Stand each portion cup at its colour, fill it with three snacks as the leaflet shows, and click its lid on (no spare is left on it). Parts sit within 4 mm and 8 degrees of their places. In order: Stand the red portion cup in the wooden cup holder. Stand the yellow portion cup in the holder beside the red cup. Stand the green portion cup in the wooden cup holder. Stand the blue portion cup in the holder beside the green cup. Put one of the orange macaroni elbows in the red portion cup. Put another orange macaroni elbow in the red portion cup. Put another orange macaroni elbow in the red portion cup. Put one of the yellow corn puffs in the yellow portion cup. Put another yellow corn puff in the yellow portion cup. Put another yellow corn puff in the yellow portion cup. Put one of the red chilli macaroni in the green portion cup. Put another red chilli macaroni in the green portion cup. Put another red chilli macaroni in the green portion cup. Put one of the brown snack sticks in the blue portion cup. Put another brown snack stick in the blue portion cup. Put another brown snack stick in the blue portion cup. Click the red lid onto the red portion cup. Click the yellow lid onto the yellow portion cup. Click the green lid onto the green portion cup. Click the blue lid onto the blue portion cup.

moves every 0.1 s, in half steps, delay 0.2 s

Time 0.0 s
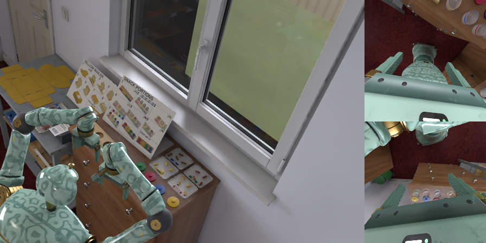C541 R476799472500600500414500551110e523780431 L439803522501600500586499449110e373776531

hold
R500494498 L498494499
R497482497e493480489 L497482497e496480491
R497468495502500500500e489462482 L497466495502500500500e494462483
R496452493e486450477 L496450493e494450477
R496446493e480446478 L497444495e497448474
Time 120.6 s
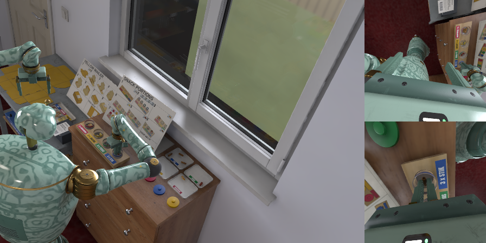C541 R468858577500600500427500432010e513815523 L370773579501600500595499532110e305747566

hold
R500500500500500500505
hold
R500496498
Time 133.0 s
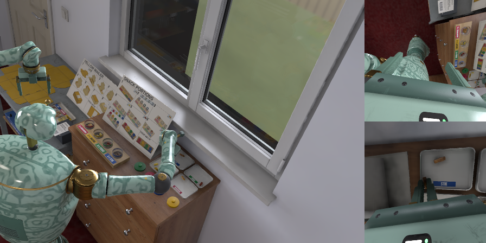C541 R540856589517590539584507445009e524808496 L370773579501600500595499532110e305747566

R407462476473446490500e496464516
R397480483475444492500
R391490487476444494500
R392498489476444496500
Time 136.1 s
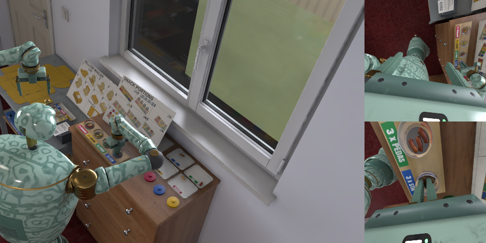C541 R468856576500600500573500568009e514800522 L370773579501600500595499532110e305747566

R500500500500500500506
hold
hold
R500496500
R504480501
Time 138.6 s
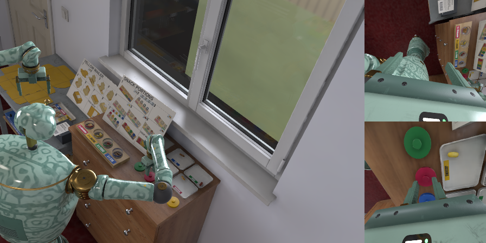C541 R515858550500600500573500568034e525802478 L370773579501600500595499532110e305747566

hold
R500500500
hold
R500500500500500500476
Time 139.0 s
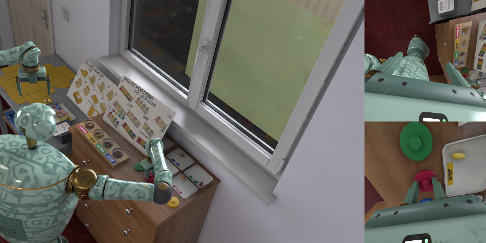C541 R515863550500600500573500568034e525803478 L370773579501600500595499532110e305747566

R500498498
hold
hold
R500492500
R500460500
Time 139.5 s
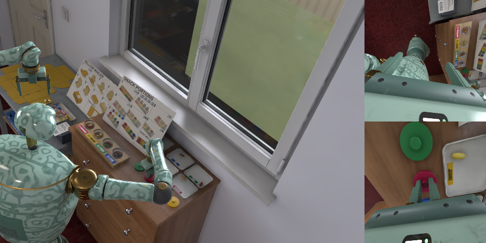C541 R514862550500600500573500568018e525803478 L370773579501600500595499532110e305747566

R495424503
R474404521502498501500
R449408542503498503500e498462550 Le500502500
R422434566503500503500
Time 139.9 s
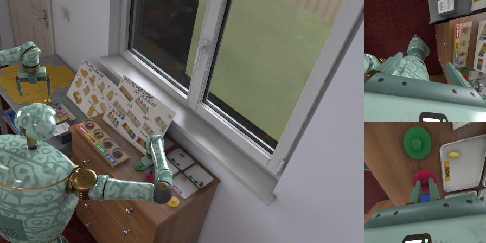C541 R514854550500600501573500568018e525802478 L370773579501600500595499532110e305747566

R405468580503500503500
R394490587505500505500
R394498587506500507500
R392500586506500507500
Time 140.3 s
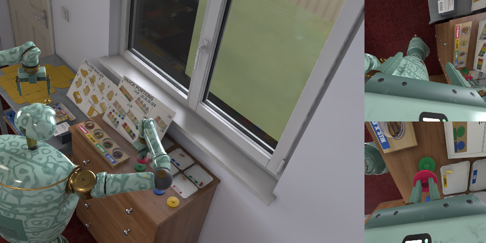C541 R497840565497600503573500569018e523794499 L370773579501600500595499532110e305747566

R394500587507500504500
R392500588507500504500
R391500588508500506500
R391502588506500507500
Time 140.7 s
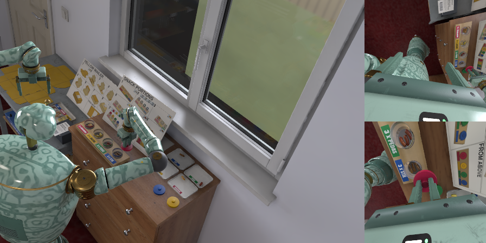C541 R477840580495600505573500569018e517793516 L370773579501600500595499532110e305747566

R394502587505500505500
R394502587507500504500
R393502590507500504500
R393506590507500504500
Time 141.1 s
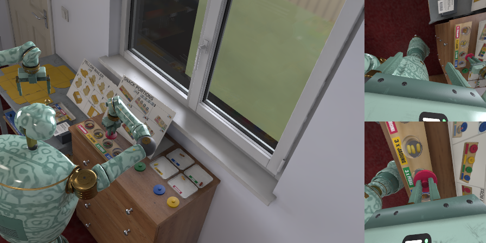C541 R454840599491599508573501569018e502793537 L370773579501600500595499532110e305747566

R396512587507500504500
R415526571507500504500
R437534553
R468524529
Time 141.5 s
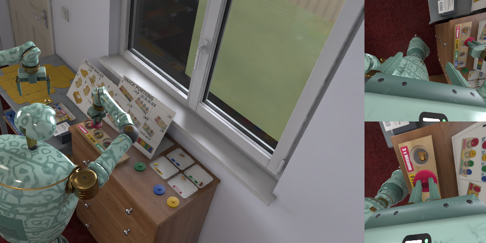C541 R432841617488599511573501569018e480794552 L369773579501600500595499532110e305747566

hold
hold
hold
R500500500
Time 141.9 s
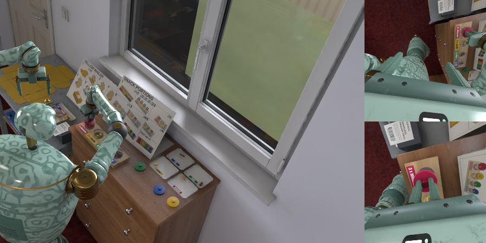C541 R424846625487598513573500569018e469797557 L370773579501600500595499532110e305747566

hold
R500502500
R500506502
R500508502
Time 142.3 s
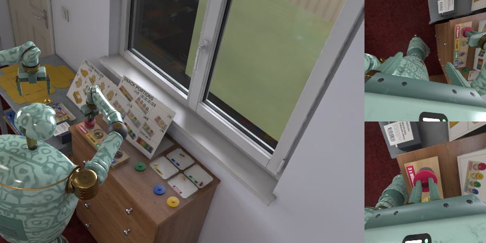C541 R424846625487598514573500569018e469798557 L369773579501600500595499532110e305747566

R499510502
R499508502
R497506503
R495502503
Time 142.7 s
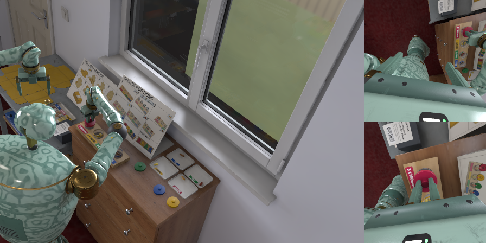C541 R424848625487598514573500569018e469799557 L370773579501600500595499532110e305747566

R493500506
R493500506
R495502503500500498500
R498502500497500495500
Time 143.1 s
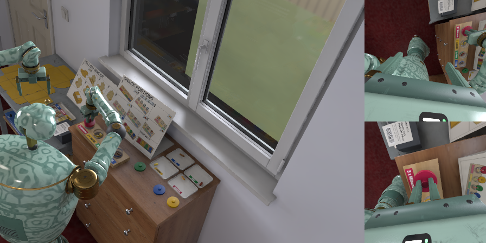C541 R423849626487598513573500569018e467799557 L370773579501600500595499532110e305747566

R498504500492500492500
R499506502487500489500
R498506500486500485500
R498506500488500485500
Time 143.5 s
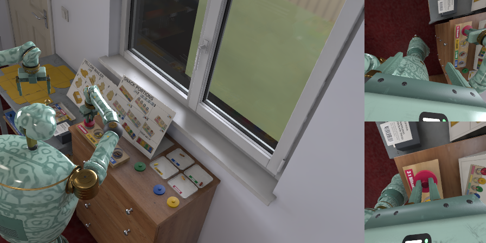C541 R422849627491599510573500569018e462798558 L370773579501600500595499532110e305747566

R500506500491500490500
R502510500
R501514498
R500518500
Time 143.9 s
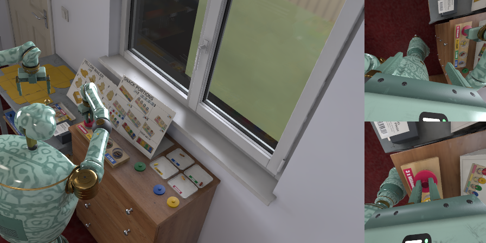C541 R422850627500600500573500569018e450797560 L369773579501600500595499532110e305747566

R500520500
R500500502500500500500
hold
hold
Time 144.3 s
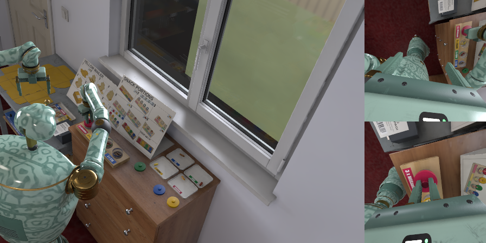C541 R422851627500600501573499569018e450798560 L369773579501600501595499532110e305747566

hold
hold
hold
R498502500500500500516
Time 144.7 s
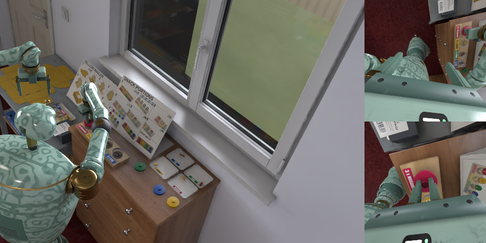C541 R422851627500600500573500569018e449798560 L370773579501600500595499532110e305747566

hold
hold
hold
R501500498
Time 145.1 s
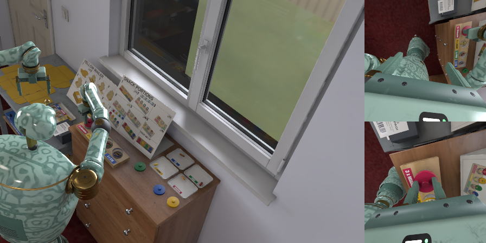C541 R422851627500600500573500569034e449798560 L369773579501600500595499532110e305747566

R510482489
R525456477
R552454454
R577472429
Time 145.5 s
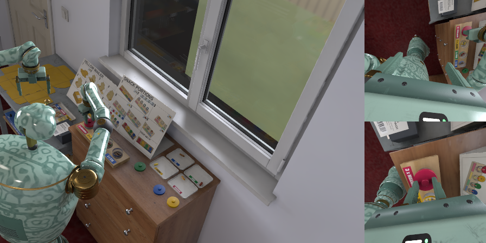C541 R425847625500600500573499569034e455794559 L369773580501600500595499532110e305747566

R594488414
R598494409
R602496406496500501500
R600498406
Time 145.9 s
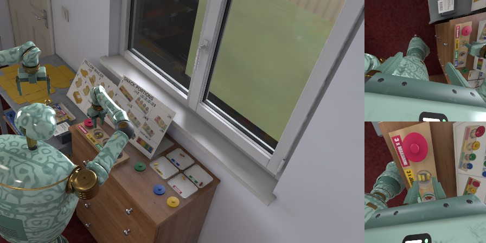C541 R440843611500600501573499569034e477791553 L370773579501600500595499532110e305747566

R600500406
R602500406
R602498406
R602498406
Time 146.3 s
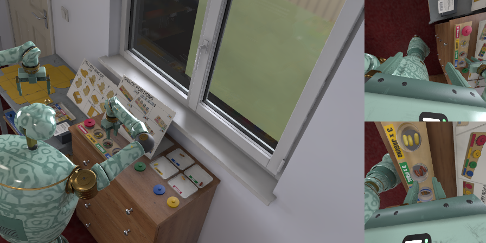C541 R464843589500600501573500569034e506790531 L370773579501600500595499532110e305747566

R600498406
R600500406
R600500408
R602500408
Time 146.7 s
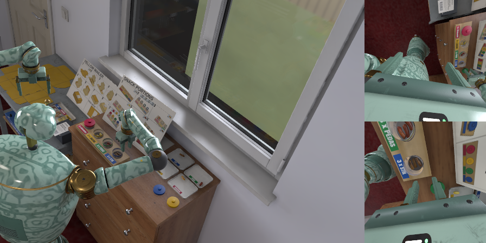C541 R482843572500600501573500569034e518791513 L370773579501600500595499532110e305747566

R602498406
R600498406
R600498408
R602498408
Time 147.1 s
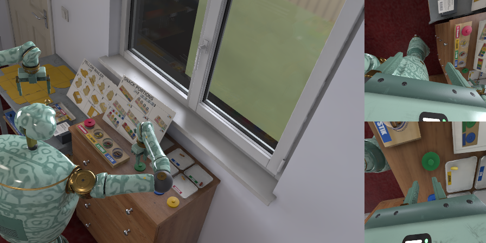C541 R504843553499600501573500569034e525795487 L370773579501600500595499532110e305747566

R602500406
R600502406
R600508408
R600518408
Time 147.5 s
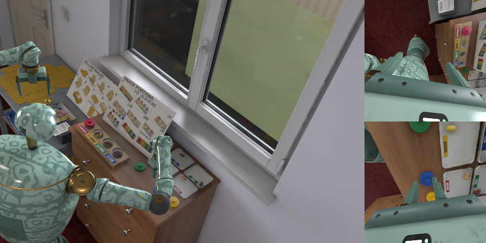C541 R527843531499600501573500569034e523805461 L370773579501600500595499532110e305747566

R585532422
R563546440
R536542464
R515520486
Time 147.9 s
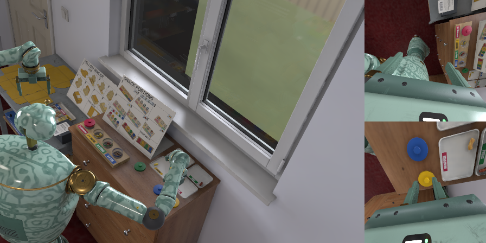C541 R545850515499600500573501569034e519810450 L370773579501600500595499532110e305747566

R503504497
hold
hold
R498516499
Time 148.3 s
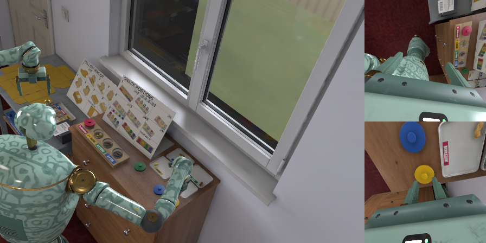C541 R546852514500600500573500569034e518810449 L370773579501600500595499532110e305747566

R493542498e494516493
R493552498e494520491
R496540499
R498524499
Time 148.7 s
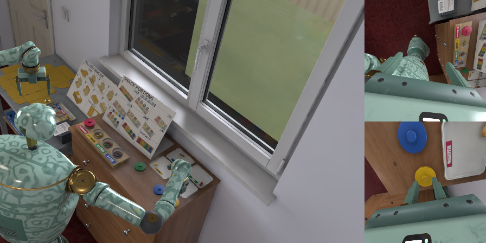C541 R546858513500600500573501569034e518812448 L370773579501600500595499532110e305747566

hold
R500502500
hold
R500498500500502500476
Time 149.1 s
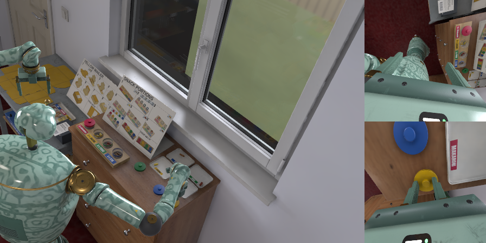C541 R545863513500600500573501569034e517813448 L370773579501600500595499532110e305747566

hold
hold
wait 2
R500476500
R500440500
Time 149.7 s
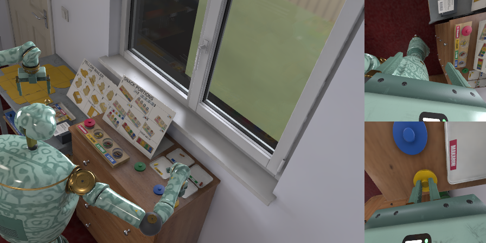C541 R545863514500600500573501568018e517813448 L370773579501600500595499532110e305747566

R485412512500498502500
R462402530502498501500
R438422555503500503500
R418454575
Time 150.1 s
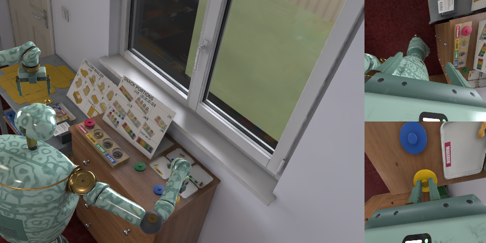C541 R545852514499600501573500568018e518811449 L370773579501600500595499532110e305747566

R404480585503500505500
R399492588
R397498590505500505500
R397500590506500507500e514462579 Le500500500
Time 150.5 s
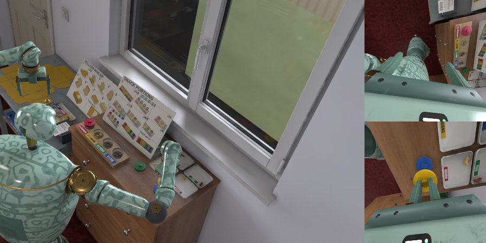C541 R529840529498600502573500568018e522805458 L370773579501600500595499532110e305747566

R399500588506500507500
R399498588505500505500
R399500588505500505500
R399500590505500505500
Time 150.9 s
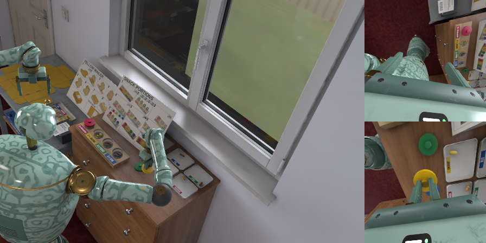C541 R508840547495600505573500569018e525798475 L370773579501600500595499532110e305747566

R397500590505500505500
R399500588505500505500
R399498588506500507500
R399498590506502507500
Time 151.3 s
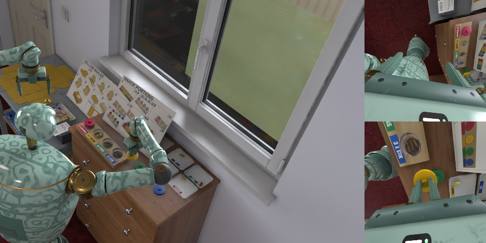C541 R484840568493599507573501569018e521791504 L370773579501600500595499532110e305747566

R399500590505502505500
R399502590507500502500e437494601
R399504590507500504500e429494595
R401510588505500505500e422502590
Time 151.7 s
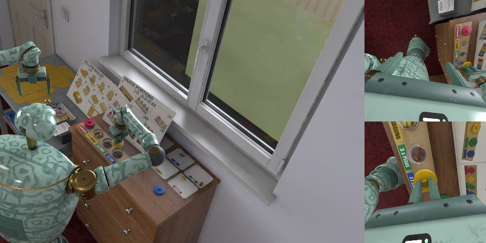C541 R465840585490599509573501568018e513791522 L370773579501600500595499532110e305747566

R412520576505500503500e430518574
R431530561505500503500e442524556
R457528540
R484514517
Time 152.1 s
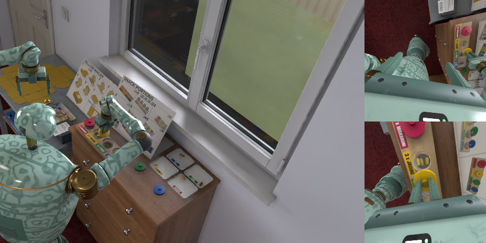C541 R445842603488599512573501568018e497791540 L369773579501600500595499532110e305747566

hold
hold
hold
hold
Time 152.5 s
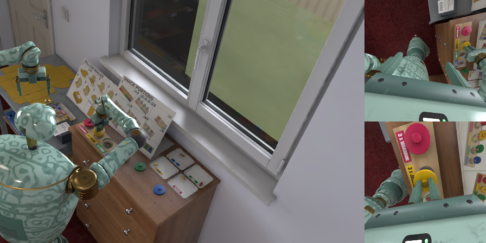C541 R439846608487598513573501568018e492794545 L370773579501600500595499532110e305747566

R498500500
R498504500
R499508502
R500510502
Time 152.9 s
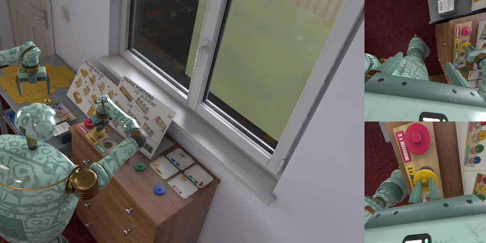C541 R439846608487598513573501568018e492794545 L370773579501600500595499532110e305747566

R500508502
R499506502
R495504503
R493502506
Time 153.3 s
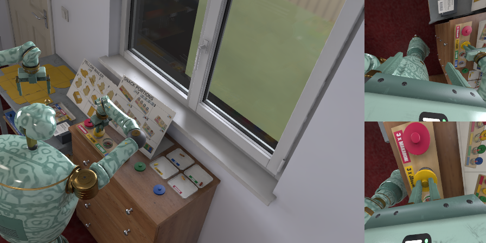C541 R439848609487598513573501568018e492795545 L370773579501600500595499532110e305747566

R491500506
R493500504
R497502503497500497500
R498502500494500493500
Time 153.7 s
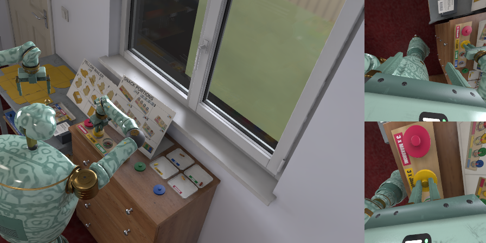C541 R438849610487598513573501569018e490795546 L370773579501600500595499532110e305747566

R498504500489500488500
R500506500486500485500
R500504500486500485500
R501506498489500488500
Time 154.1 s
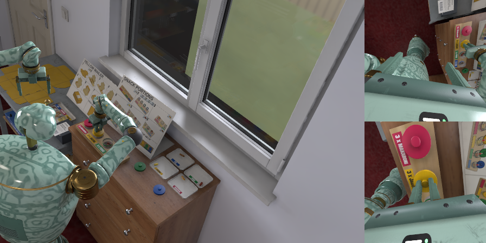C541 R438850610491599508573501568018e486794549 L370773579501600500595499532110e305747566

R501510498494500493500
R501514498
R501518498
R501522498498500500500
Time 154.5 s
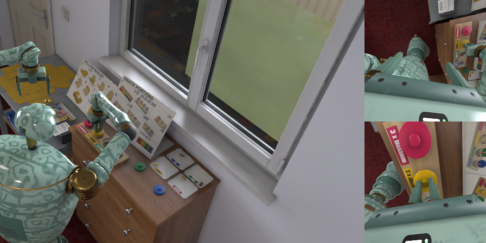C541 R438850610499600500573500568018e480791552 L369773579501600500595499532110e305747566

R502522500
R500500500500500500500
hold
hold
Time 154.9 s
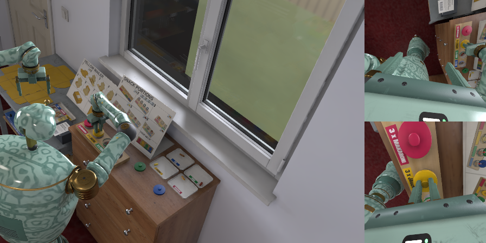C541 R438851610500600500573500568018e480792552 L369773579501600501595499532110e305747566

hold
hold
hold
R502500500498500500516
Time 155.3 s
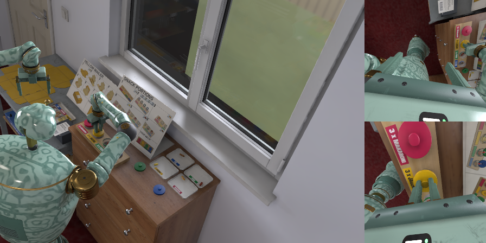C541 R438851610500600500573500568018e480792552 L370773579501600500595499532110e305747566

hold
hold
hold
R503496497
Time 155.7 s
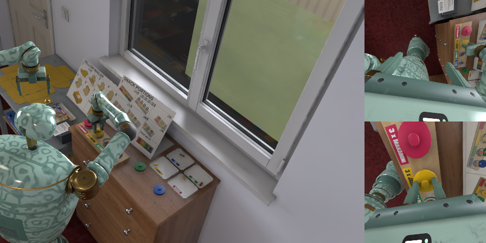C541 R438851610500600500573501568034e480792552 L369773579501600500595499532110e305747566

R514472488
R533452475
R565460454
R591478437
